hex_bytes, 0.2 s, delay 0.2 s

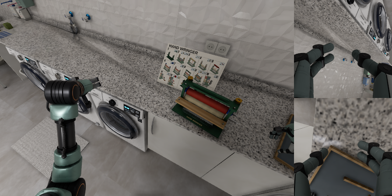R 657 671 280, 0 100 0, 18 0 98, 56, tips 0 -37 146, 12 36 147, -12 36 146. L -263 434 458, -8 62 78, -94 21 -27, 34, tips 0 26 145, 12 -25 147, -12 -25 147. Base. Head 0 49. Camera 757, 0 75 66, 100 0 0

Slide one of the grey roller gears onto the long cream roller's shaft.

8157EF7EC7FB7FA8008D28008008008008008008008008007FE81D7F7800800800BAA80080080080080080080080080090071B767800800
